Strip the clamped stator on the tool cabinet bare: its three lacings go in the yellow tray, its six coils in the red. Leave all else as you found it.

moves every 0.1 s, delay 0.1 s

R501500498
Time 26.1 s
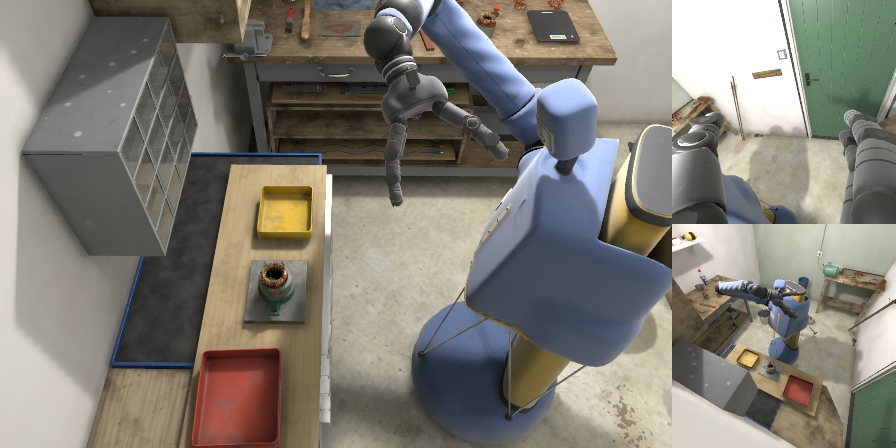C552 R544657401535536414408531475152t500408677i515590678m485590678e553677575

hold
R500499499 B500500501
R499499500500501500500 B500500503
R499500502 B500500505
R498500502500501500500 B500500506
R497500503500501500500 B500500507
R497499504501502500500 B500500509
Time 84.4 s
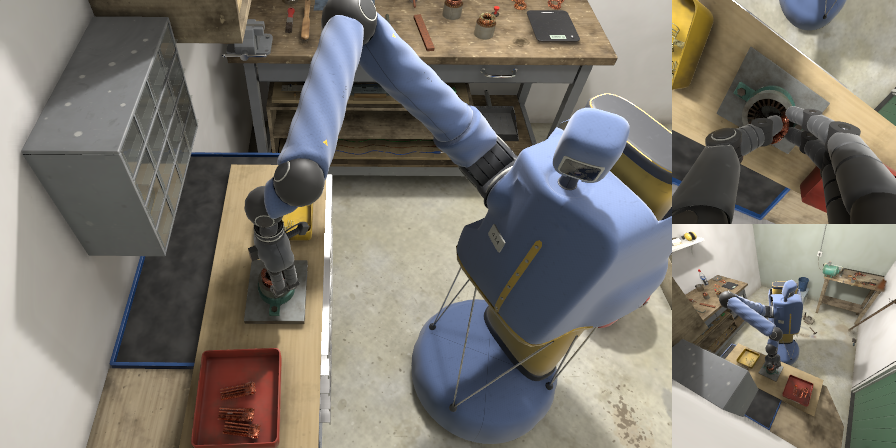C552 R467756410500600501550501413000t500488676i515511678m485511678e508657513

R502496499i500477488
R502495499
R502494499
R502493500
R502490500
R501486499e506494497
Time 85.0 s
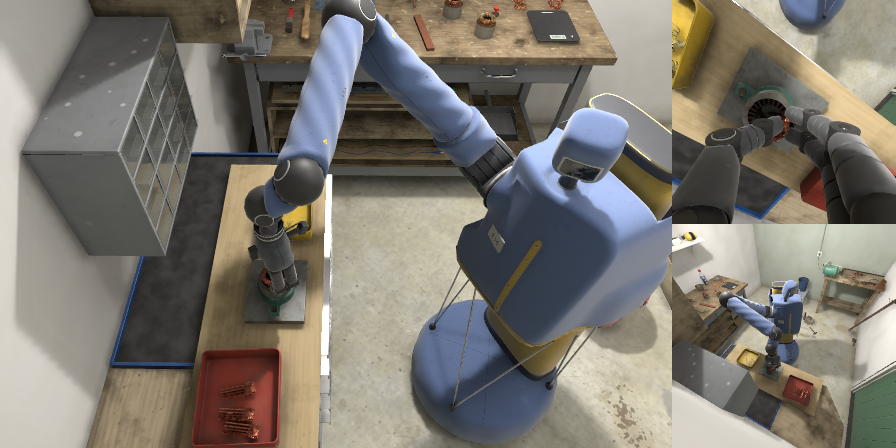C552 R467754410500600501550500413000t500489676i515511678m485511677e509656513

R501479499e511491495
R502467499e517485493
R502459498500500501500e531475488
R500453492500503506500e536472484
R498456483500507511500e530479480
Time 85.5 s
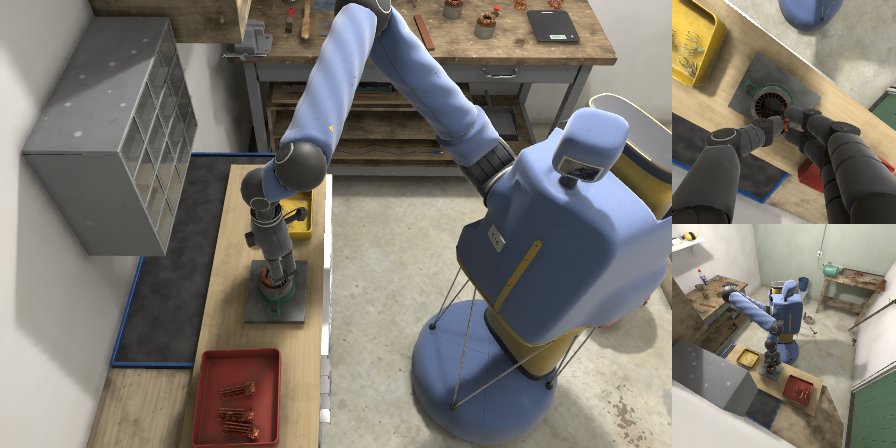C552 R467741410500600500550500413000t500489676i515511678m485511677e518649511

R494468469499509513500e518488472
R490482457498510514500e510496464
R487494451498510514500e504501459
R488499450497510514500e502505458
R489503450496509513500e499507459
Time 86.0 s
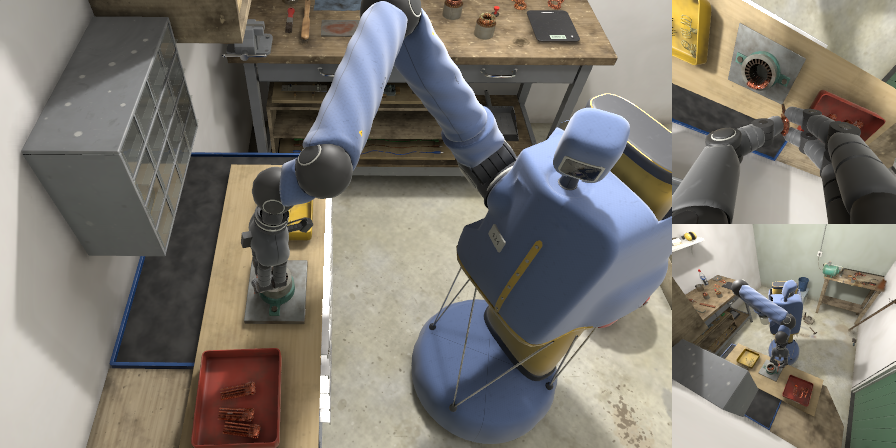C552 R461727390476597500533508406000t500489676i515511678m485511677e529643490

R489508451496509512500e497511459
R488517454495509511500e493514461
R490528459495509510500e489517466
R493536470495508508500e485518476
R496540480495508507500e482518484
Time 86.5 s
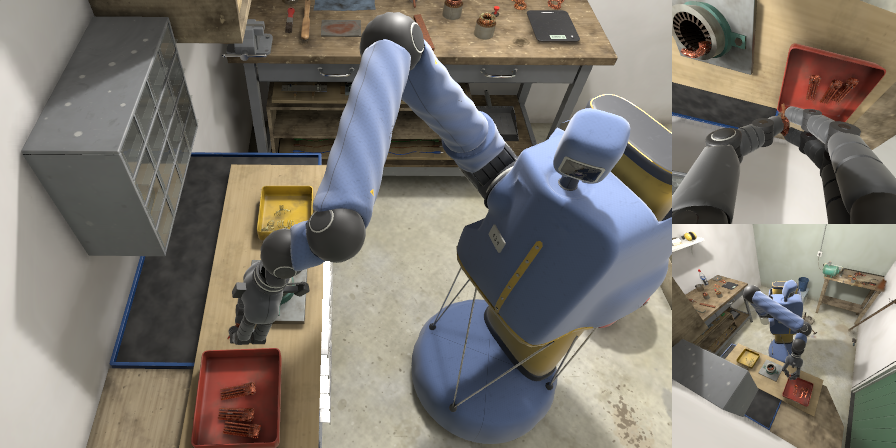C552 R453736366458591500514506401000t500489676i515511678m485511677e526649470

R499536490496507505500e483516492
R501528495497504503500e485513496
R502516498498502502500e490508500
Re495504500
hold
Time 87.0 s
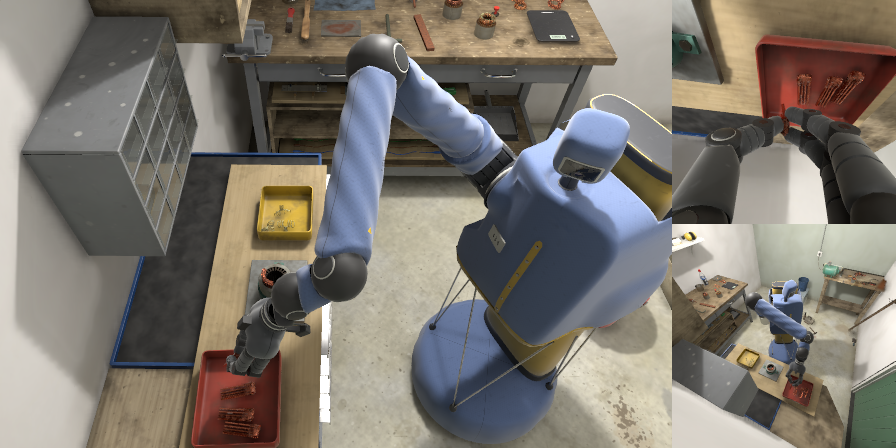C552 R452750362453588499506502400000t500489676i515511678m485511677e521654468

hold
hold
hold
R500510499499500499500
R499521499
R497524499e489511496
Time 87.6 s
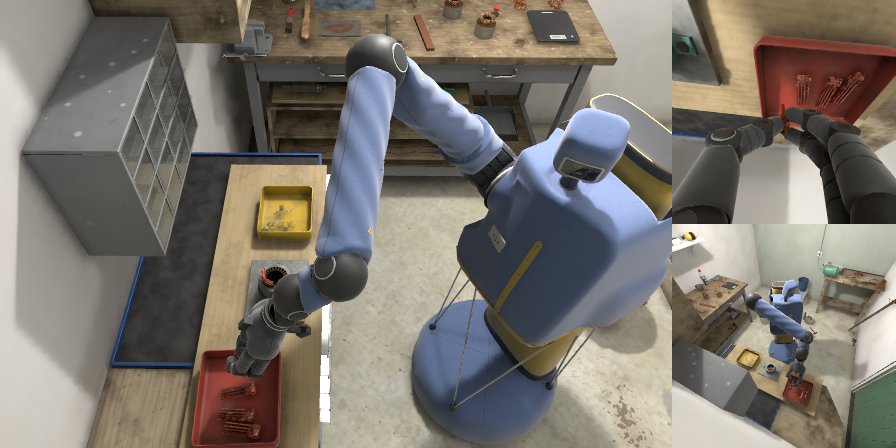C552 R452752362453588498505501400000t500489675i515511678m485511677e519655468

R499518499t500520490i500482492m500483493
R504510499t500507497i500494498m500494498
R507505500t500499500i500501500m500501500
R507506501t500498500i500502500m500502500
R507506501t500497500i500503500m500503500
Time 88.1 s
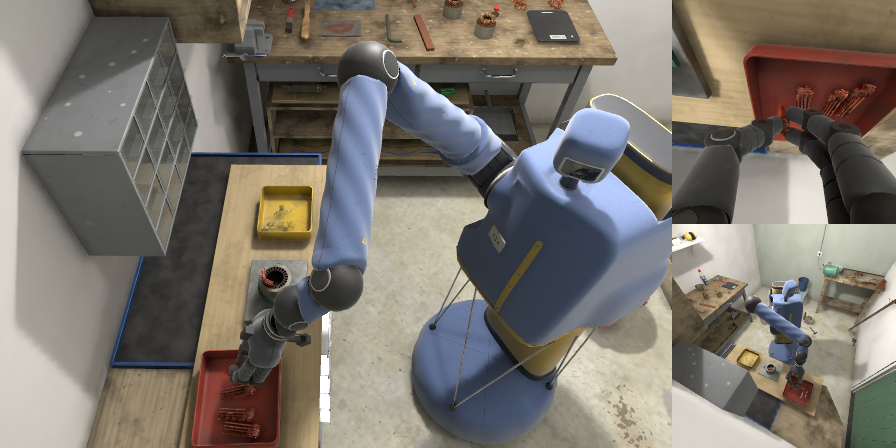C552 R452760362453588498505501400002t500488676i515512678m485512678e516657468

R509504500t500496500i500504500m500504500
R512501500t500494500i500505499m500505500
R514496500
R514491500i500502500
R510484501499502499500
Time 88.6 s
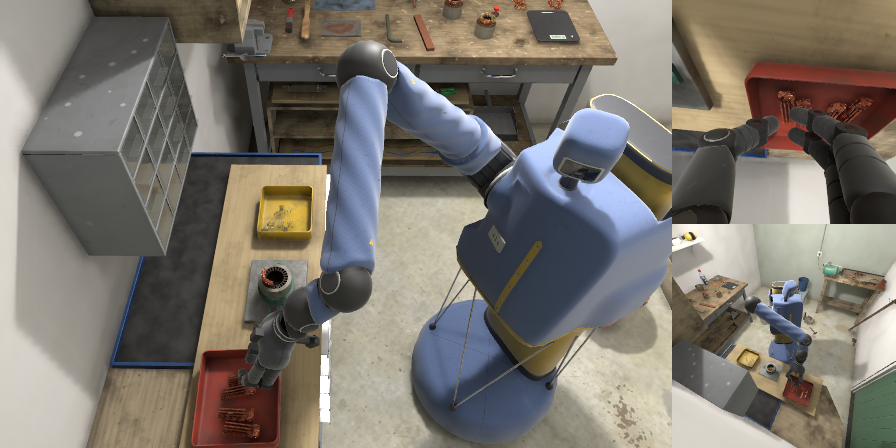C552 R457762362453588498505501400014t500481676i515517678m485517678e516657468

R504477503498505498500e505494505
R501469510496508497500t500500501e505492512
R501465519495511495500e502492520
R502468531495512492500
R502474540496513490500
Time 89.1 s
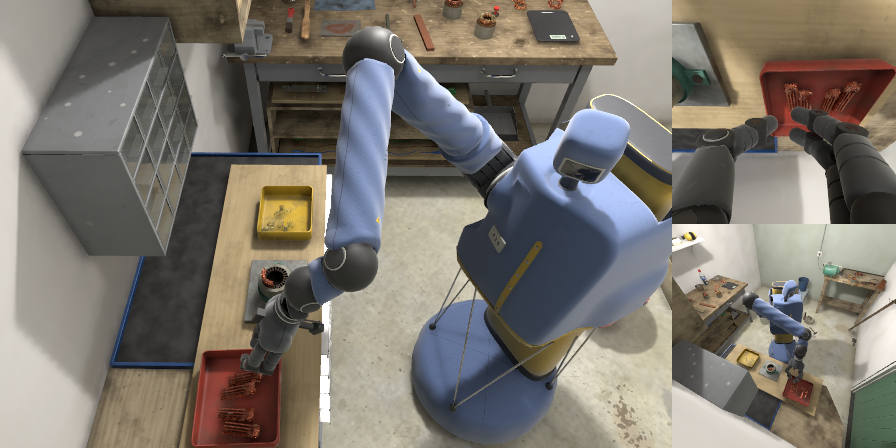C552 R459750367457590498494495400016t500480677i515518678m485518678e519653475

R501484545496513489500e490499539
R501492545497513488500e498494537
R502496544498512487500e498496533
R503498542499512486500e491503532
R502500541499512486500e486509530
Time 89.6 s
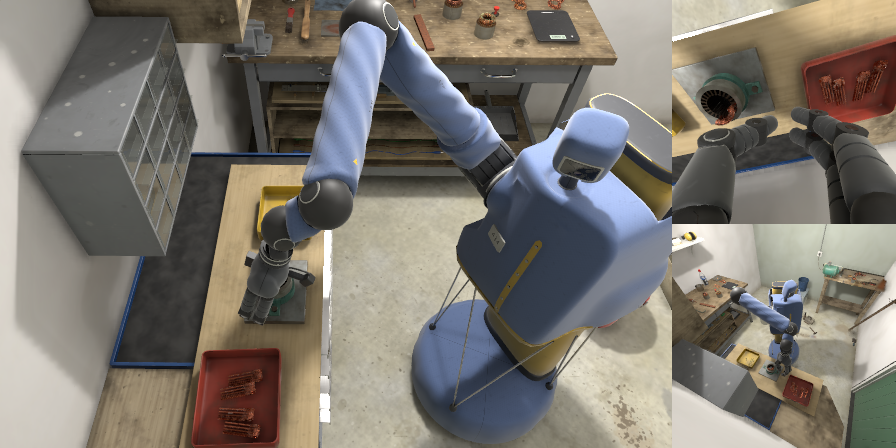C552 R460742390476597498470491405016t500480677i515518678m485518678e517650496

R501502539500511486500e492505524
R501506532501510487500e498501515
R502508524501508489500e496503509
R502506513501504494500
hold
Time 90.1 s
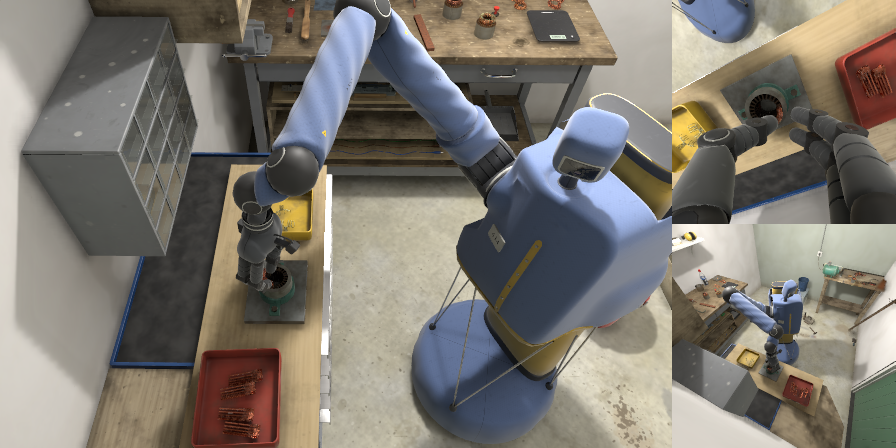C552 R461745409498600499452499413016t500480677i515518678m485518678e515651509

hold
hold
hold
hold
hold
R502498499
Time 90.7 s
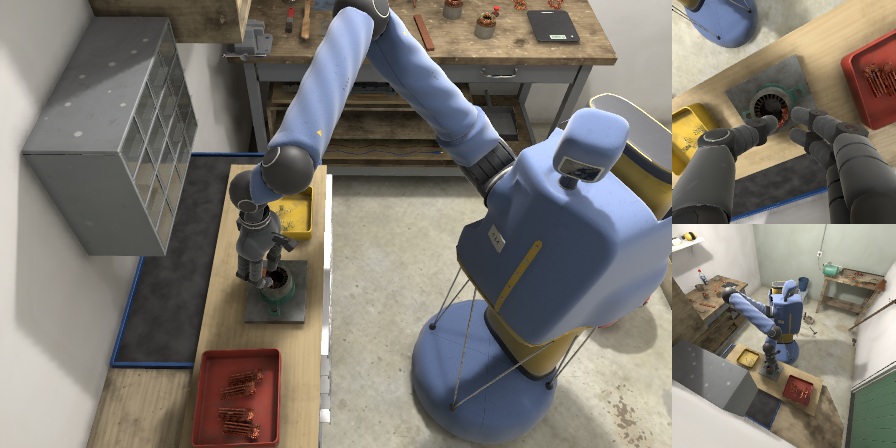C552 R461745410500600500451500413016t500480677i515518678m485518678e514652510

hold
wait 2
R501507500
R501516500500501500500
R501520500
R501517499t500505500i500496500m500496500
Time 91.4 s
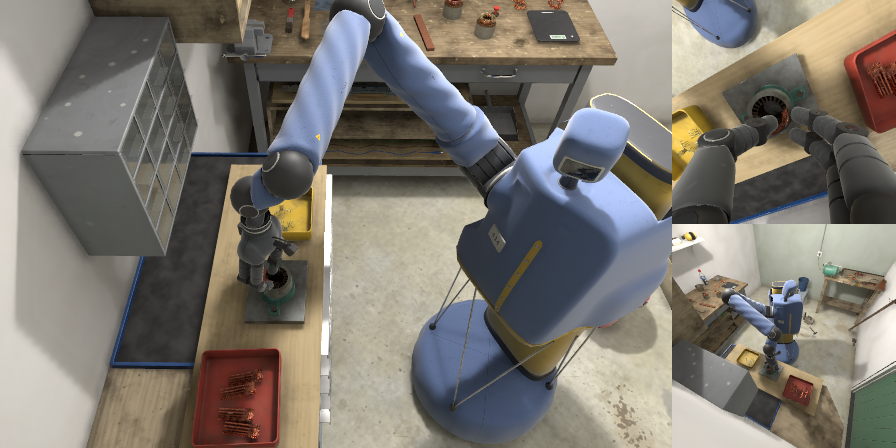C552 R461750410500600500450500413016t500480677i515518678m485518678e512653510

R502511499t500506500i500495500
R502506499t500506500i500495500m500495500
R502502500t500506500i500495500m500495500
Rt500500499i500495500m500495500
R501499499i500498500m500499500
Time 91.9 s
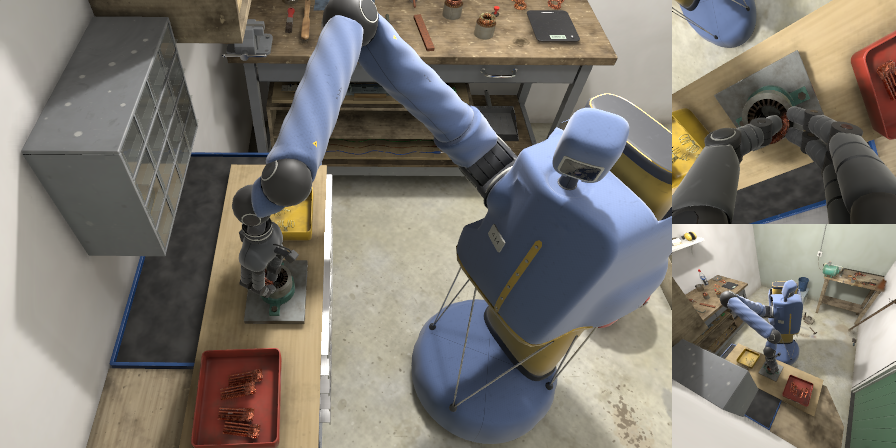C552 R461755410500600500450500413004t500486677i515512679m485513678e509656512

R501499499501500500500t500512494i500492496m500492496
Rt500525489i500484493m500485493
Rt500532483i500478488m500479489
Rt500530484
R501496499t500528484i500478489m500479490
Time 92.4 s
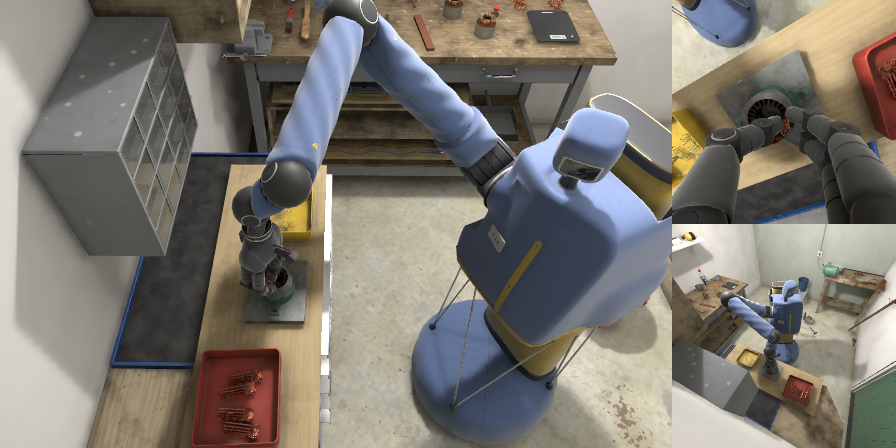C552 R461755410500600501450501413000t500489676i515511678m485511677e509656511

R501495499
R501494499e503497498
R501493499
R501490499
R501485499
R501478500
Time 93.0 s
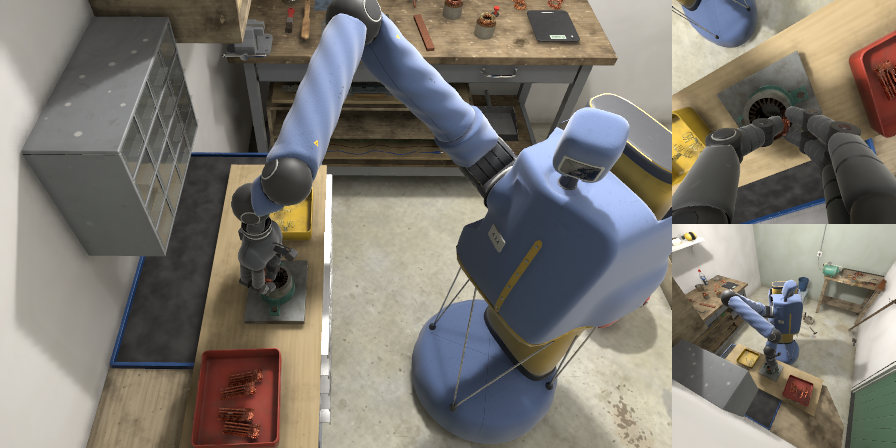C552 R461752410500600500450501413000t500489676i515511678m485511677e511654510

R502465500
R501456498500500501500e521483489
R500453489500502505500e525481483
R499456479500505510500e524483477
R495469465500507512500e517490468
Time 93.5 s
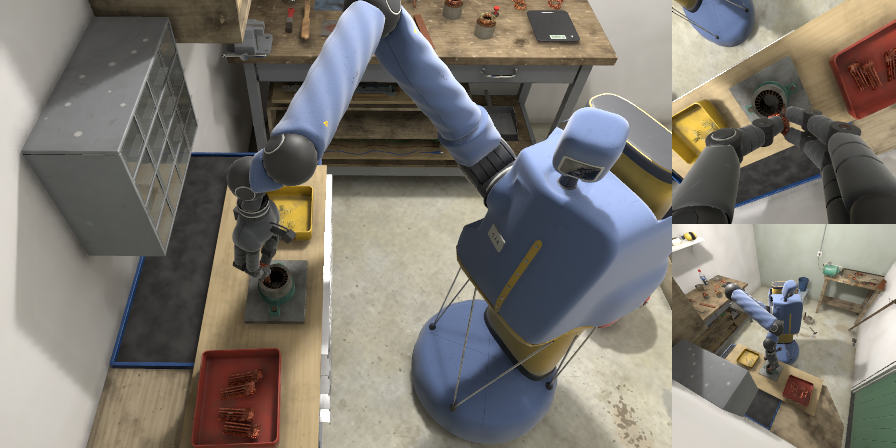C552 R460733407496600500448498415000t500489676i515511678m485511677e520647506

R491484454499507512500e509498460
R489495448498506512500e504504457
R489499447498506512500e503506456
R489499448498507512500e502508455
R490500448497507511500e502510454
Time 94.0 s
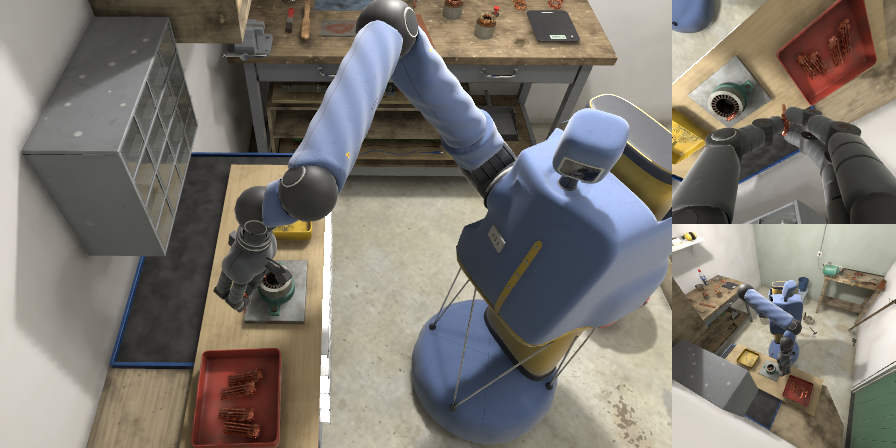C552 R454727382475597500440485422000t500489676i515511678m485511677e526645485

R490503448497506510500e502513454
R489507449497506510500e501516454
R489515451496506509500e498519457
R491525456496506508500
R493535467496506507500
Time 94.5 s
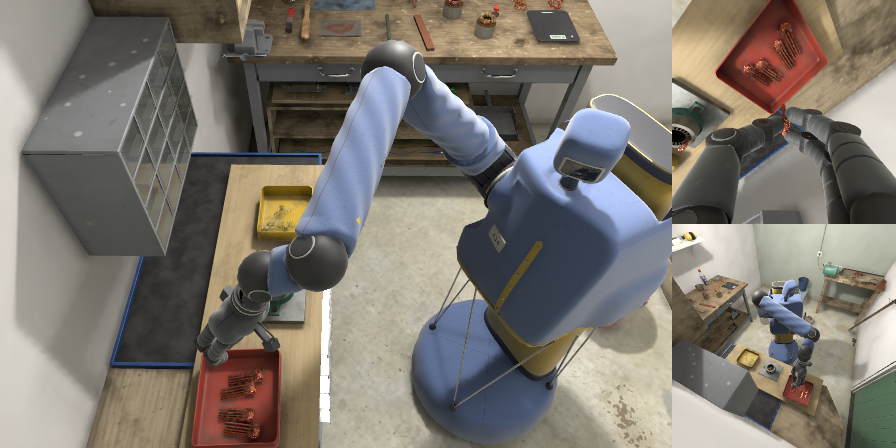C552 R447731356460592499434471430000t500489676i515511678m485511677e528652460

R496540477496505506500
R499537488497504504500e485516493
R501529495497503503500e488511497
R502516499t500527485i500477488m500478489
hold
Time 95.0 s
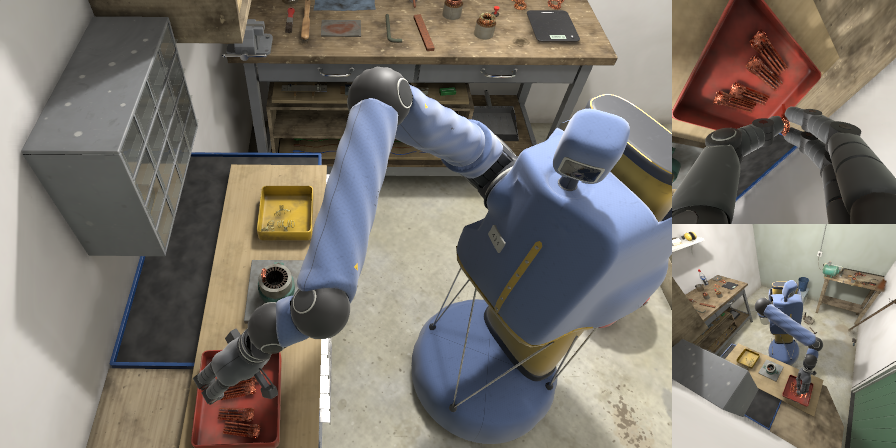C552 R445750347453588499431463438000t500489676i515511678m485511677e521661452

R501499500500500500500
hold
R502501499
R503510499
R503520498
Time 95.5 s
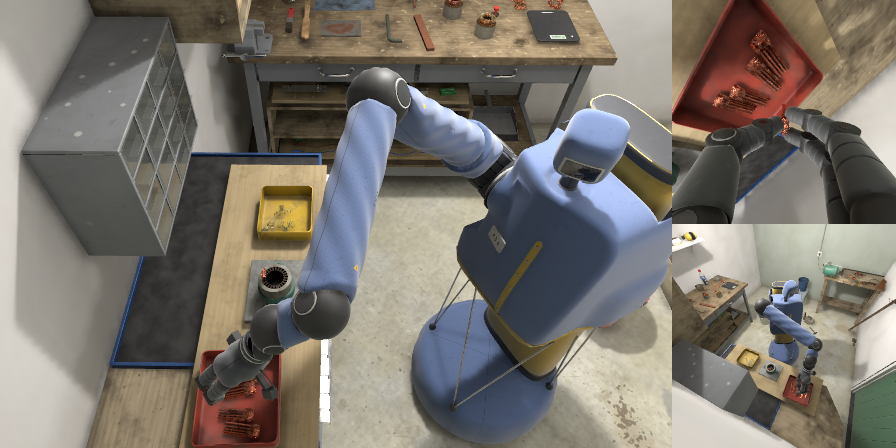C552 R445751347453588499431463438000t500489676i515511678m485511677e520661452

R503523498
R504519498t500521490i500482492m500483492
R506511499t500507497i500494498m500494498
R508506500t500499500i500501500m500501500e499502499
R508504500t500498500i500502500m500502500
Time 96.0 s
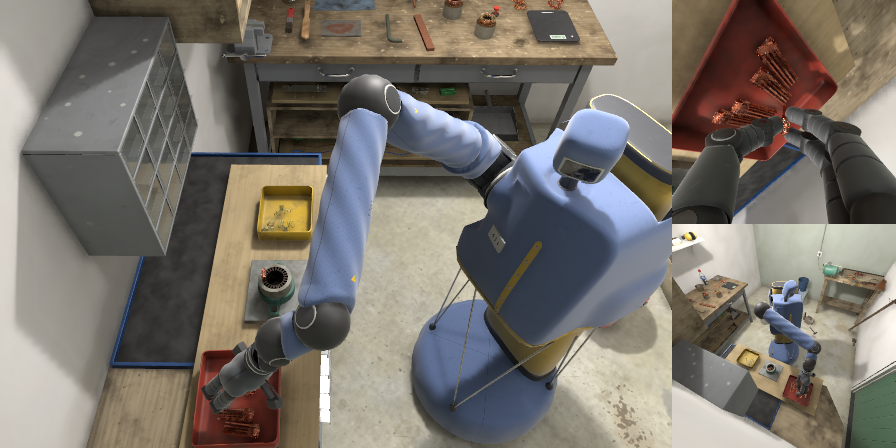C552 R446760346453588499431462438001t500488676i515512678m485512677e517665452

R508505500t500497500i500503500m500503500
R509504499t500497500i500503500m500504500
R511502500t500495500i500505500m500506500
R514496501m500504500
R514490501t500497500
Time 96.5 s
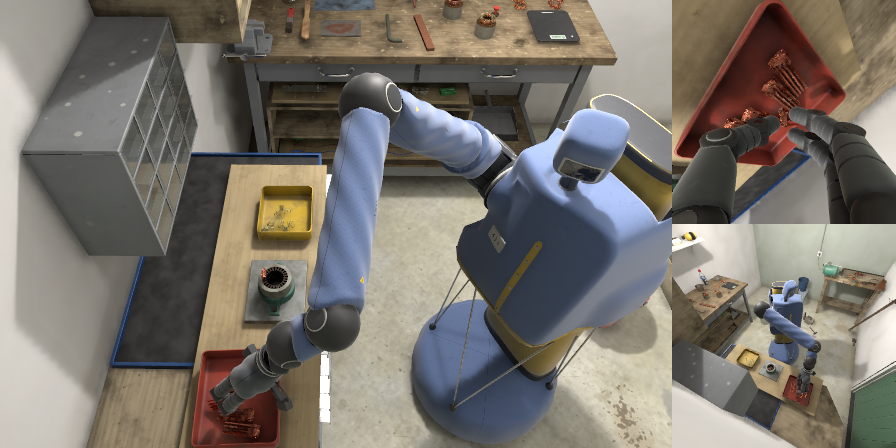C552 R451763346453588499431463438012t500482676i515517678m485517678e518664452

R510483502499501500500
R505477504498503499500e505493504
R502469513498505497500e505490512
R502465524498506496500e501488522
R502469537497507495500e495488534
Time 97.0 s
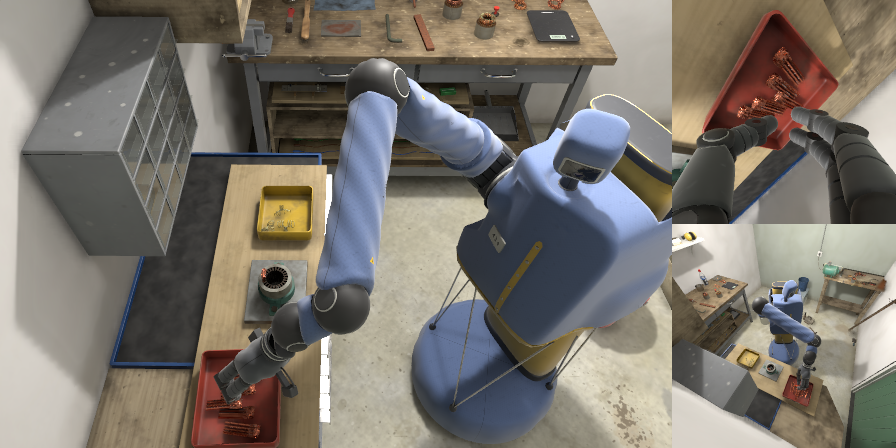C552 R454751351455589498427462442016t500480676i515519678m485519678e521659456

R503478547497508493500e491490542
R503485551497508491500e487494546
R504491552498508490500e485497546
R504496553499508490500e484501545
R504498553499508489500e486502544
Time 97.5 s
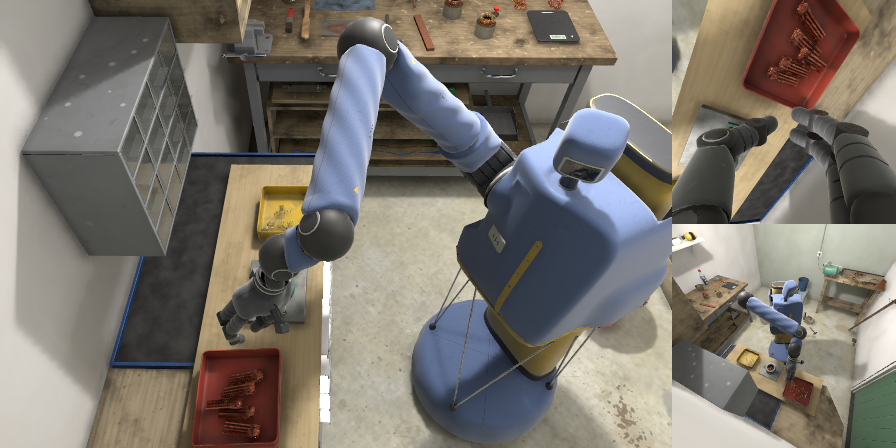C552 R456742379469595498415471457016t500480676i515519678m485519678e515653486

R503499554499509487500e496496541
R503499554500509486500e499496539
R504499552501508487500e494502536
R502501548501508487500e489508532
R501505538501507488500e489509524
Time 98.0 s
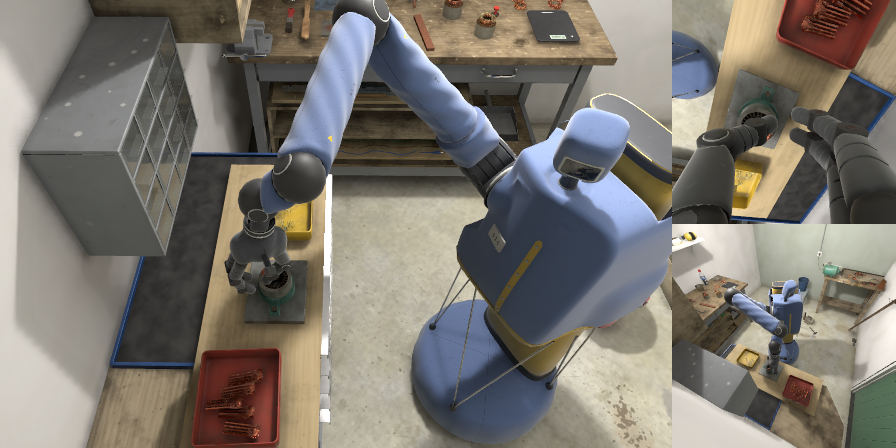C552 R458742405489599499405489469016t500480676i515519678m485519678e514652505

R502508526501505490500e490509515
R502506513
hold
hold
hold
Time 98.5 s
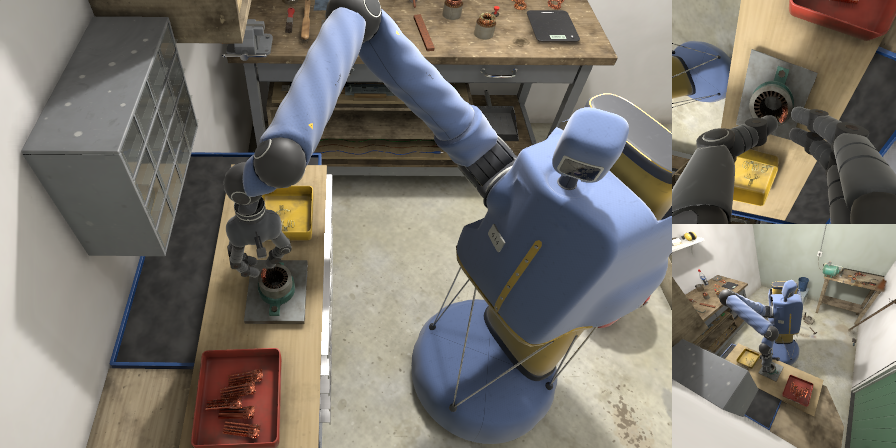C552 R458745415500600500403500475016t500480676i515519678m485519678e511655514

R501508501
R501516501
R501520501
R502518500t500504500i500496500m500497500
R503511500i500495500m500496500
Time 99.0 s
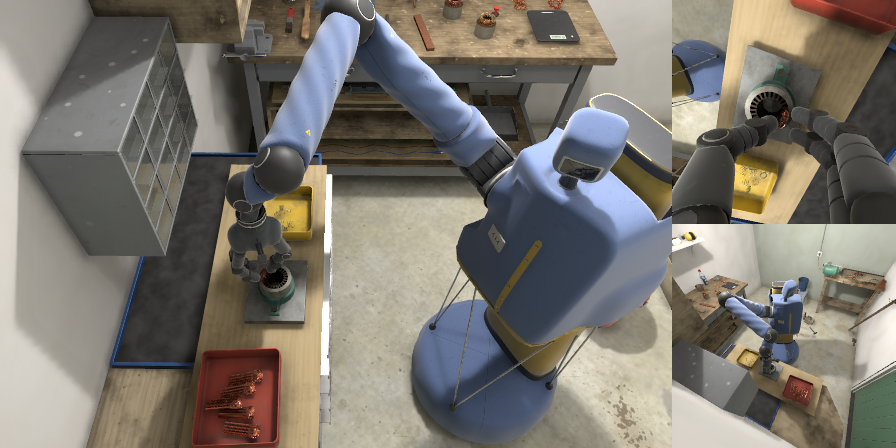C552 R458752415500600501403500475016t500480676i515519678m485519678e508658515

R502505499t500504500i500495500
R502502499t500505500i500498500m500496500
R502502500t500499500i500500499m500496500
R501500500m500496500
R501499500m500496501
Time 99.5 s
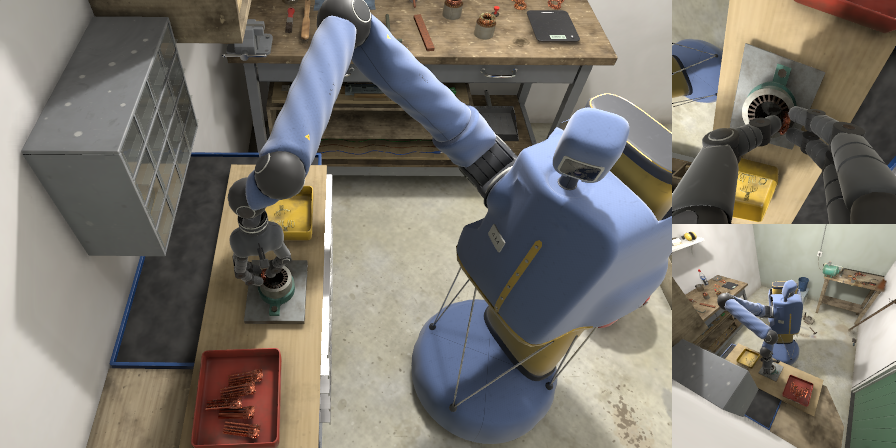C552 R458755415500600500403500475008t500484677i515516678m485513678e505660516

Rm500496500
Rm500499500
Rt500511495i500492497m500493496
R502497499t500520491i500485494m500486493e501499498
R502496500t500517493i500487495m500488494e502498497
R502494500500500500500t500518492i500485494m500486494
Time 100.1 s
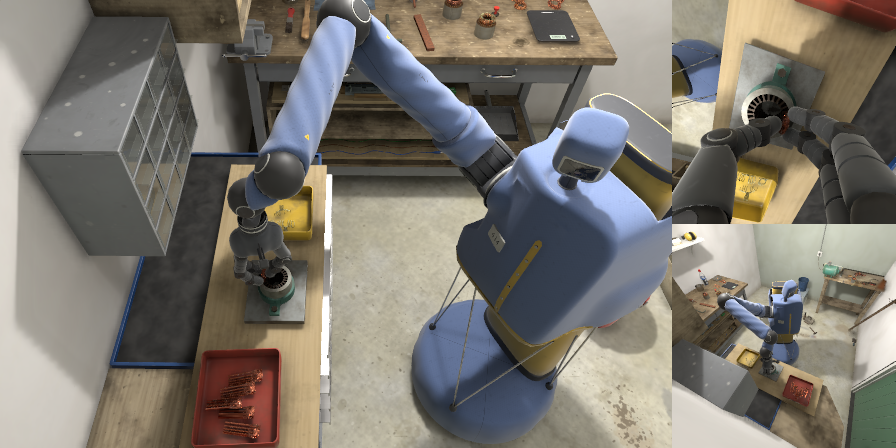C552 R458755415500600500403500475003t500486675i515514677m485508677e506659516

R501493500t500520490i500483493m500484493
R501490499t500523488i500480491m500482491
R502483499i500484493
R501475499t500521489i500485493
R501462499e523479488
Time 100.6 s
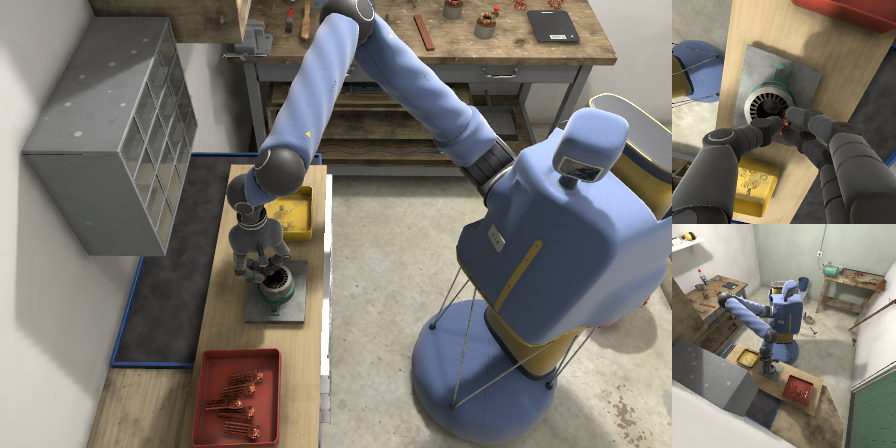C552 R458752415500600500403500475000t500487675i515511677m485509677e508658515

R501453497500500501500t500522488i500484493m500481490e535470482
R501450485500498505500t500525486i500482491m500479489e534473476
R500457472500495509500e526481469
R497474458500494511500t500524487m500478489e517489462
R495489448501494511500i500483492
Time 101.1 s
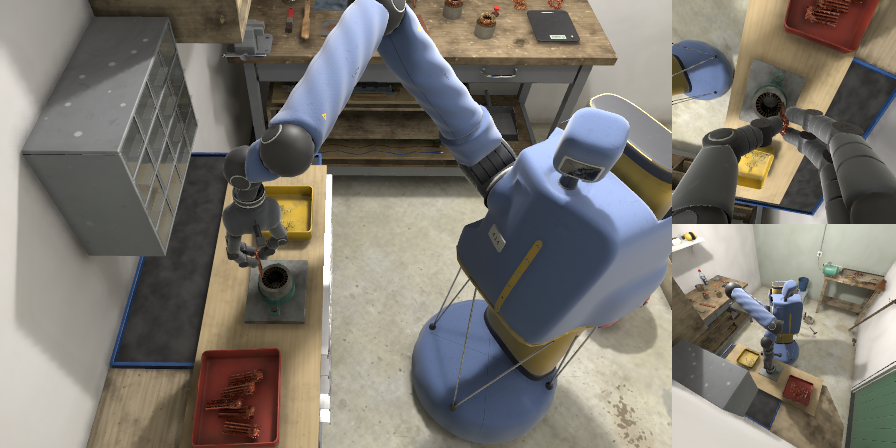C552 R457728407492600500405492471000t500488675i515511676m485509677e525644501

R494497444501494511500
R495499443500494511500
R495499444500494510500
R495499444500494510500
R495500442500494510500
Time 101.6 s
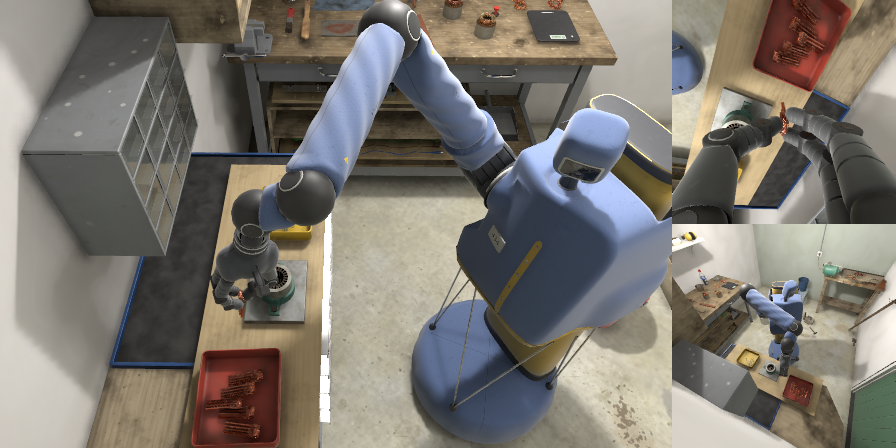C552 R453726381476597500410478461000t500488675i515511676m485509677e527646480

R495501442501494509500
R495503443501494508500e511516445
R495505444501494508500e512518446
R495513447501494508500e508523449
R495522450501494507500e500528454
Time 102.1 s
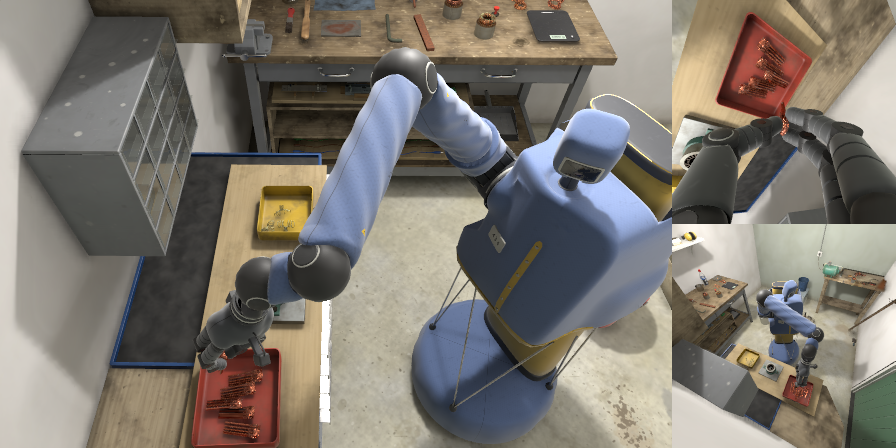C552 R449728350462593499419467451000t500488675i515511676m485509677e533653451

R496535461501495506500e491528467
R497542473501495505500e482527480
R499539486501495504500e476524492
R500531495501496503500e479517498
R501517500
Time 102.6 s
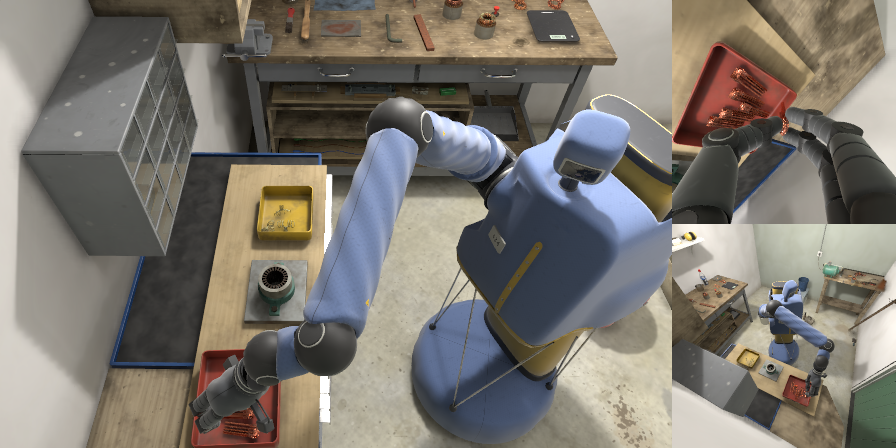C552 R446745332454589499427462443000t500488675i515511676m485509677e529666436

hold
hold
hold
R501511499
R502522499499500500500
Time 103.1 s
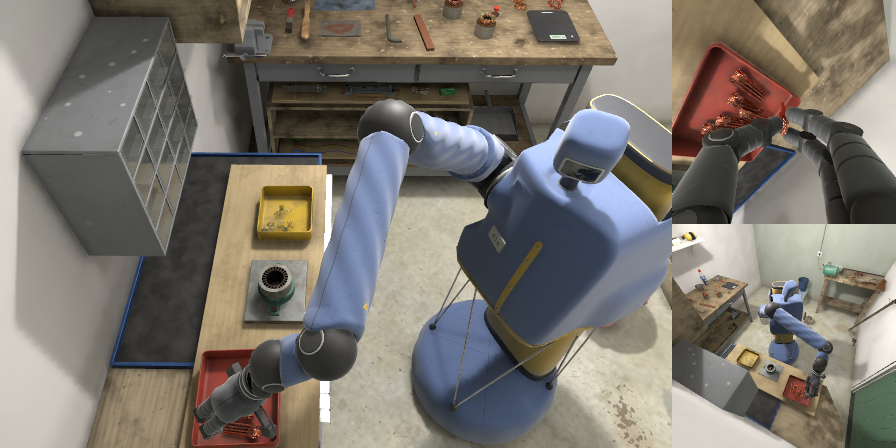C552 R446750331453588498429461442000t500488675i515511676m485509677e526667437

R502524500
R502517501t500518491i500487494m500483491
R504511501t500506497i500496498m500494497
R506506500t500499500i500501500m500501500
R508504500t500498500i500502500m500502500e500501498
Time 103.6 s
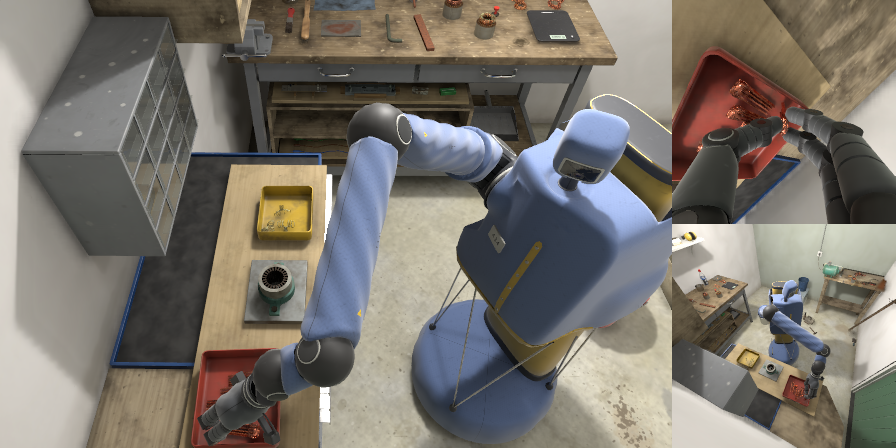C552 R447760331453588498429461442001t500487675i515511676m485509677e521670438

R508505500t500497500i500503500m500503500e500501499
R510504500i500503500e500501499
R512502501m500502500
R513496501i500501500m500501500
R514490501t500496500i500503500m500507500
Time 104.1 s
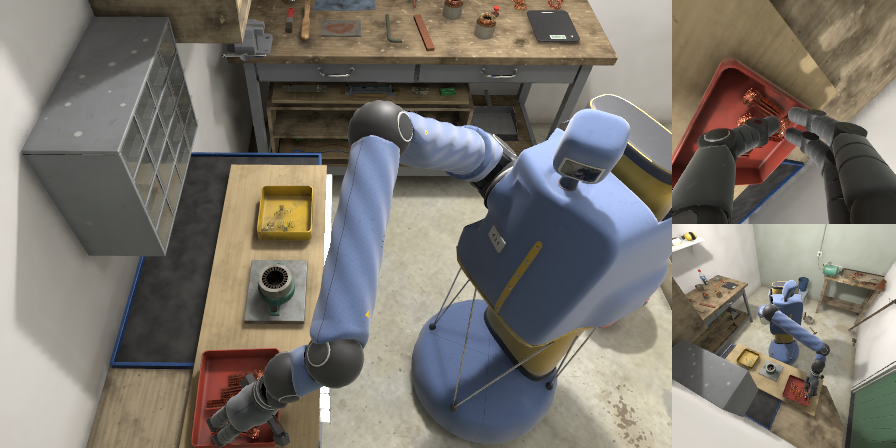C552 R451763332453588498429461442008t500483675i515515676m485513677e522669439

R510483500t500486501i500513501m500516501
R504475500t500477501i500522501m500524500
R501465500498499498500t500481501i500521501m500521500e506492505
R501458502495499495500t500488500m500513500e503489513
R504452507494499493500t500495500e498487522
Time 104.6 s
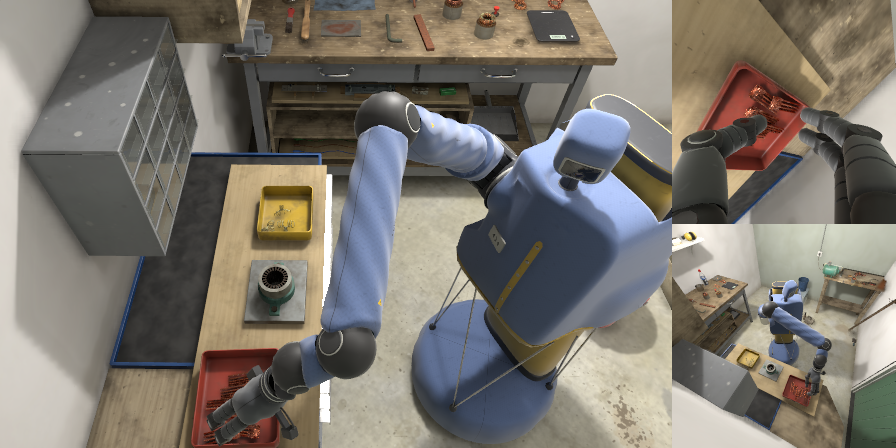C552 R454752332454589496429461442049t500463676i515534678m485535678e525664441

R509452512493498492500e494486529
R515457519492498492500e490484541
R521465527492498492500e486485551
R526477533493498492500e481489557
R528486535493498492500e478494559
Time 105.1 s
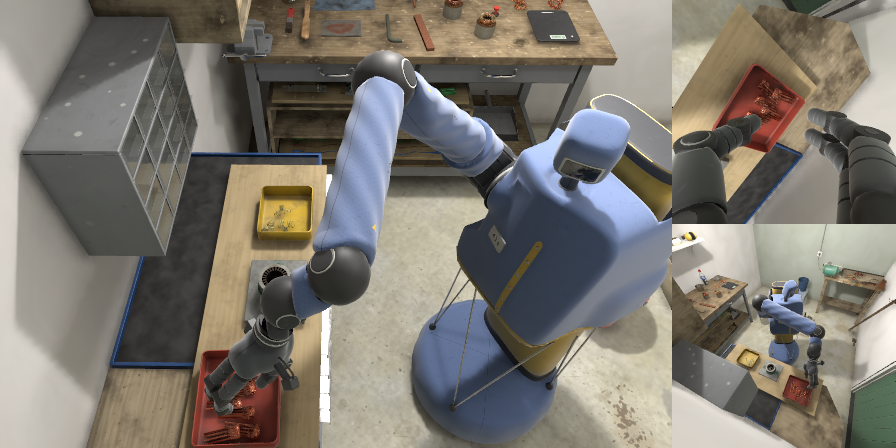C552 R460730339466592483426462445059t500458676i515540678m485540678e523655461

R525494531494498493500e479500552
R520498523495498495500e483503539
R512500512498499496500
R506500503
hold
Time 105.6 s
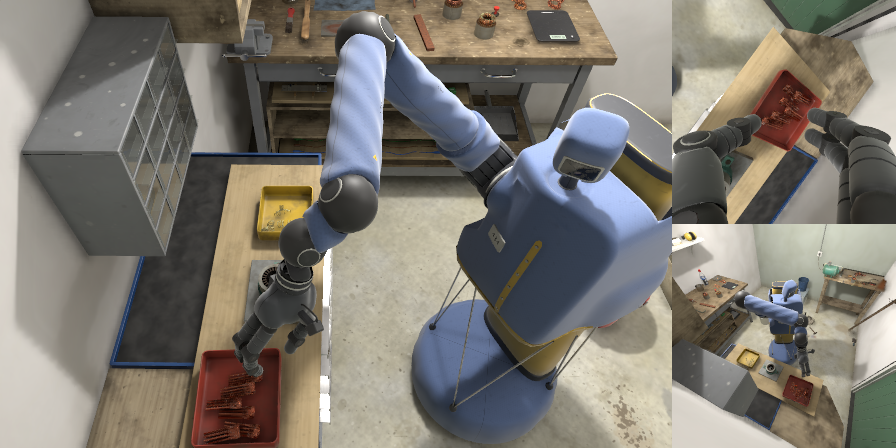C552 R472726353475593472424464446059t500458676i515540678m485540678e515653486

hold
hold
hold
hold
hold
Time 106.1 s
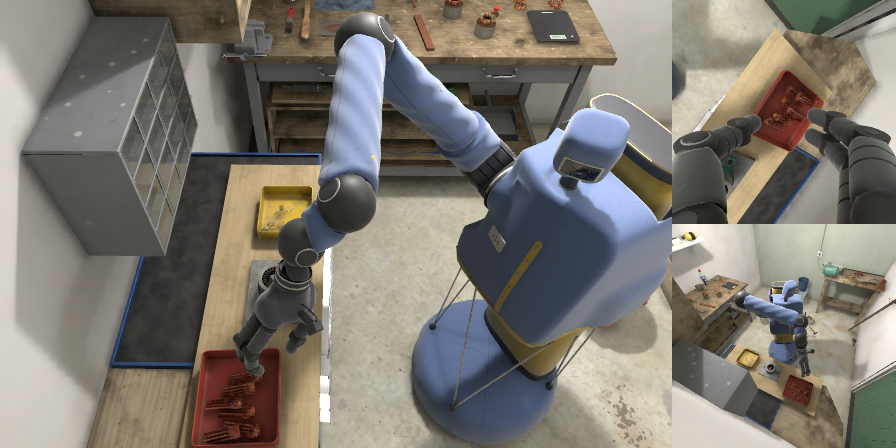C552 R472726353477593473423465446059t500458676i515540678m485540678e515653486

hold
hold
hold
hold
hold
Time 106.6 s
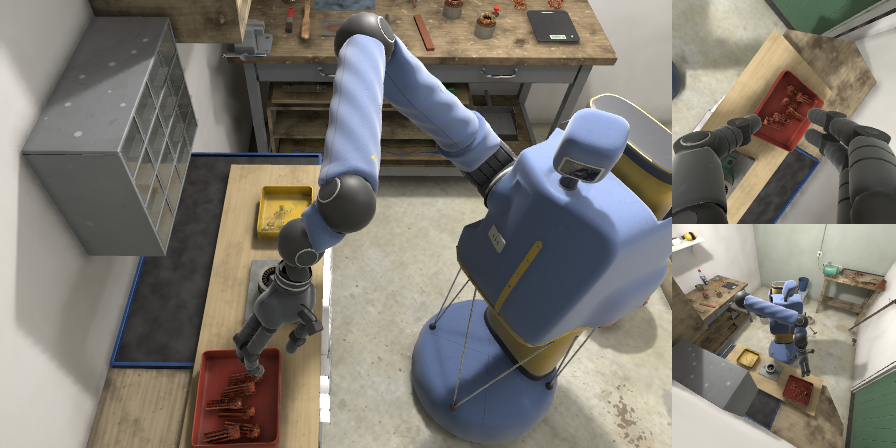C552 R472727353477593473423465446059t500458676i515540678m485540678e515653486

hold
hold
hold
hold
hold
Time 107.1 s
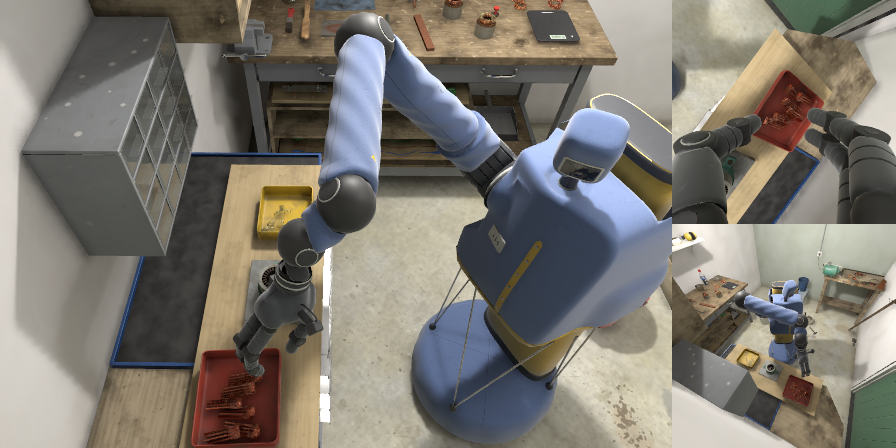C552 R472727353477593473423465446059t500458676i515540678m485540678e515653486

done
